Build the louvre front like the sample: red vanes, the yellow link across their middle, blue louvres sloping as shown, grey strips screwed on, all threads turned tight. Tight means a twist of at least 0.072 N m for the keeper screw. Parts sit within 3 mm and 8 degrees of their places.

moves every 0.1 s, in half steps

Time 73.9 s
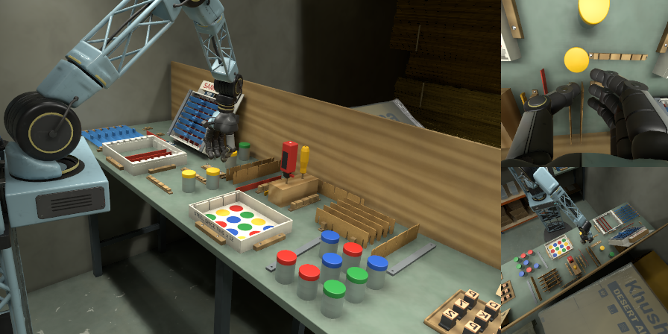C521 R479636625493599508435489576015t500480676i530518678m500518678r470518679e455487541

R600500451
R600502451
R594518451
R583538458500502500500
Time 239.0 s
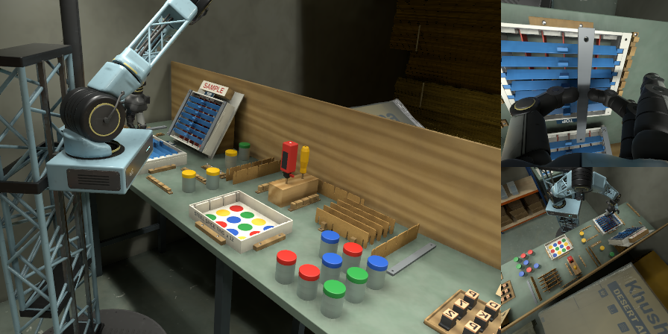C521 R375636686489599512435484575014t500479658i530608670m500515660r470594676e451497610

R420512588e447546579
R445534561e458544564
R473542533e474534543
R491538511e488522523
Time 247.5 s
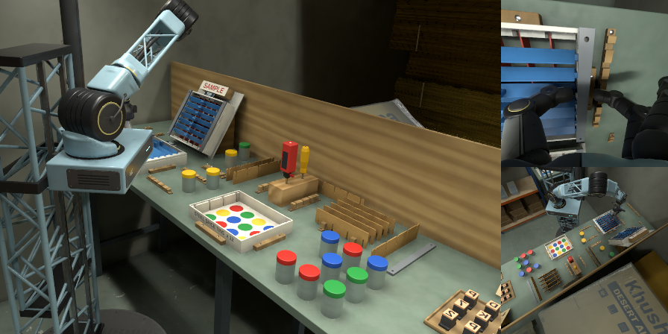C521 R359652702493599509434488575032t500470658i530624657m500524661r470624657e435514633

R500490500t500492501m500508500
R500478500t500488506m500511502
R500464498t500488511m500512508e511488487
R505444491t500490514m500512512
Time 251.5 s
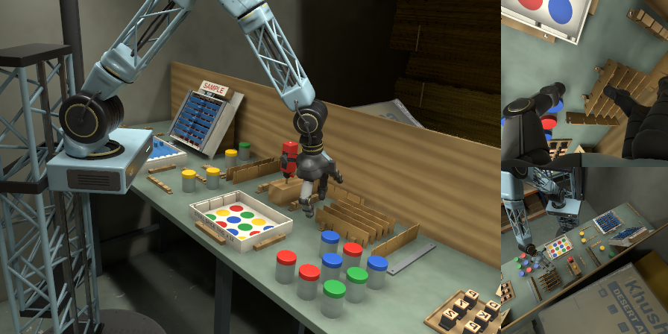C521 R560635532519597513552479583070t500453674i530624657m500545676r470624657e471480526

R648500446508546495500
R651502456508548495500
R651502460510548495500
R651500460509548493500
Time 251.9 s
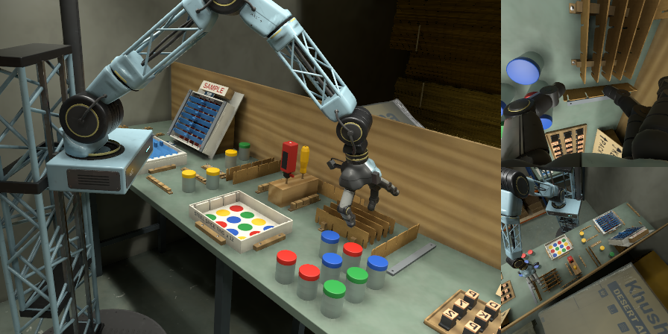C521 R592636521525596512576473559070t500453674i530624657m500545676r470624657e487494527

R651500458509548493500
R643502463507544493500e570596518
R633504466508542495500
R608520474506534495500
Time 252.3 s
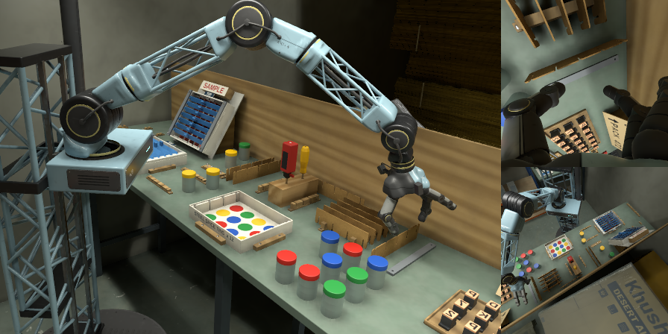C521 R622636511530595508590469529070t500453674i530624657m500545676r470624657e502515529

R573550485504522496500
R538556495504512496500
R514532503502506496500
hold
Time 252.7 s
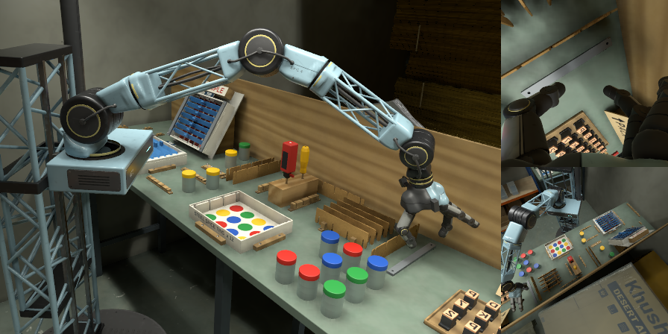C521 R632644508533594507593467518070t500453674i530624657m500545676r470624657e508528528

hold
hold
hold
R500514502
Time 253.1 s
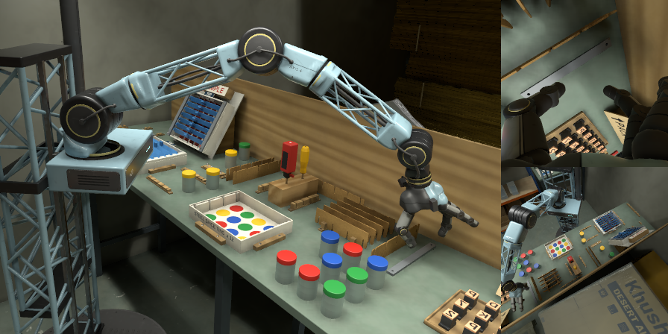C521 R632644509533594507592466518070t500453674i530624657m500545676r470624657e508528528

R500528500
R500526500
R500508500
hold
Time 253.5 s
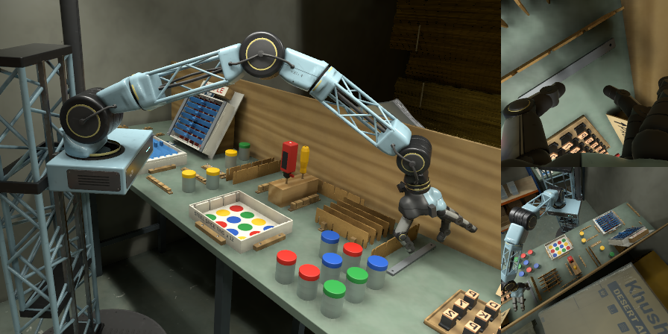C521 R632648509533594507592466518070t500453674i530624657m500545676r470624657e509530528

hold
hold
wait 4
R500498498
hold
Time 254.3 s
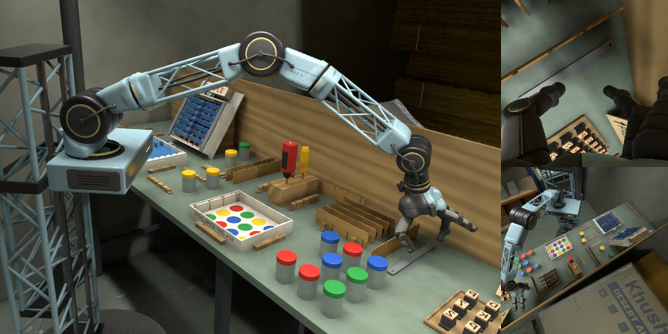C521 R632648509533594507592466518070t500453674i530624657m500545676r470624657e509530528

hold
hold
R500512504500498498500
R501526506
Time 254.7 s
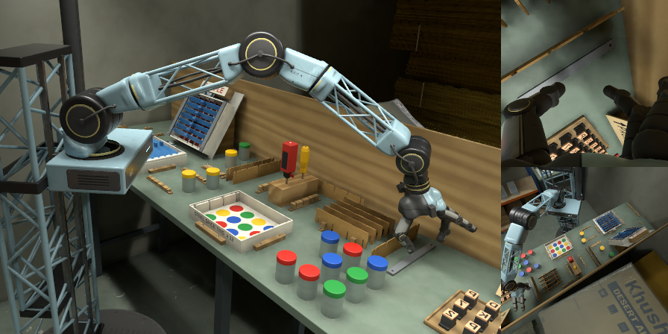C521 R632650509534594507592465519070t500453674i530624657m500545676r470624657e509530528

R500530504
R502526502
R500522502
R500520500
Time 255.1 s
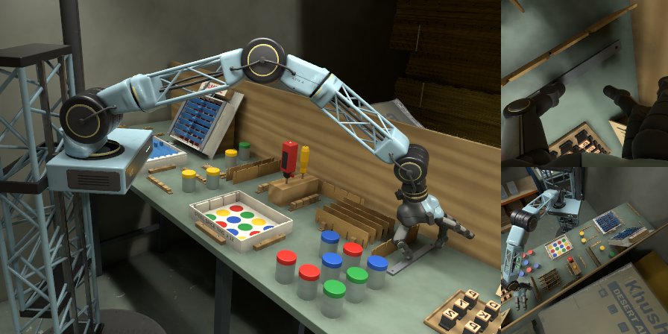C521 R633655510534594507592465519069t500453674i530624657m500545676r470624657e510534527

R500510500
hold
R500504500500498500500t500498501
hold
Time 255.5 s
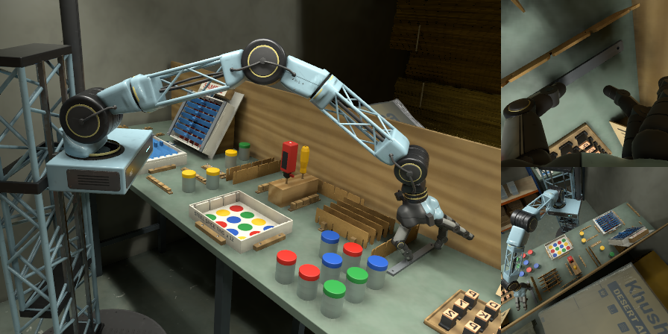C521 R633655510533594507592466520068t500454674i530624657m500545676r470624657e511534527

Rt500497501
R502504498
R503504488
R504506478t500497501
R507506469
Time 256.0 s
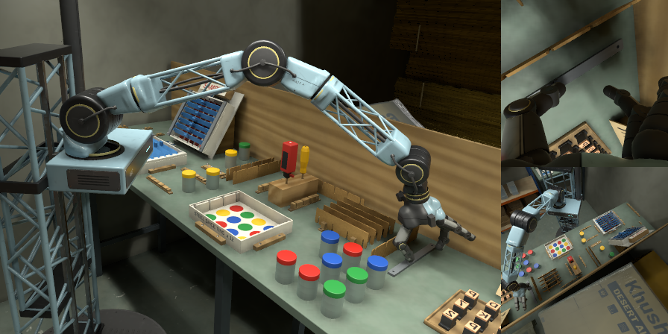C521 R633655508533594507592466520069t500454674i530624657m500545676r470624657e511535526

R509506465t500496501
R509506463
R507506463
R507506463
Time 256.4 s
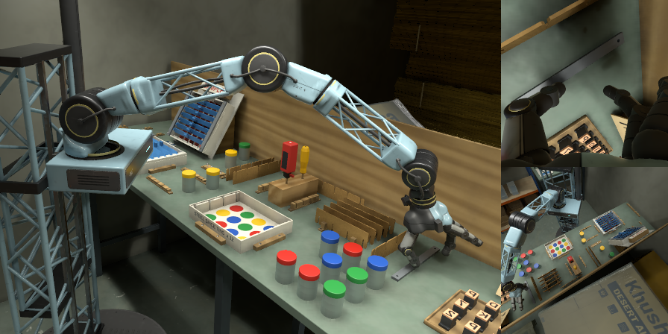C521 R635655501533594507592466519069t500453675i530624657m500545676r470624657e512538521

R509506465t500496500
R509506469500500498500
R506506473
R503504484t500498500
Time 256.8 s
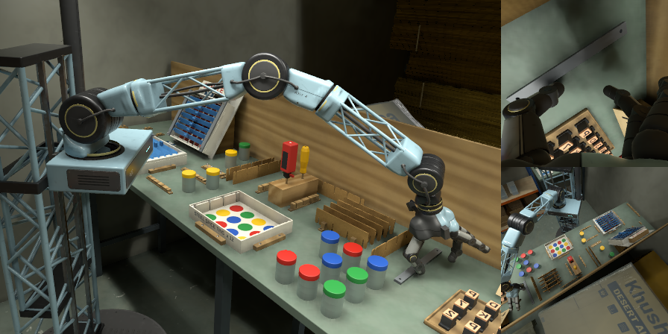C521 R636656494533594507592466519072t500450675i530624657m500545676r470624657e512542517

Rt500501500
R500498500t500502500
hold
hold
hold
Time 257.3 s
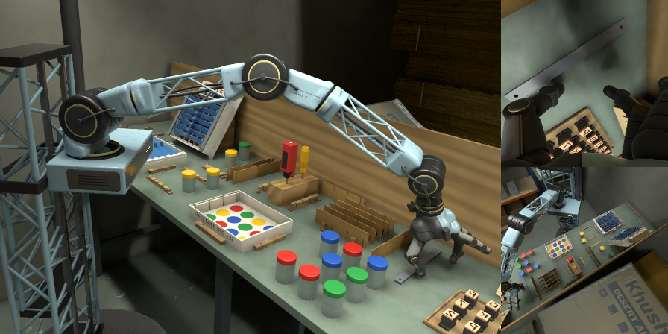C521 R637656494534594507592466519071t500451675i530624657m500545676r470624657e512542517

R501486506t500501500
R499476514
R499480534500498500500
R496494549500496500500e501486530
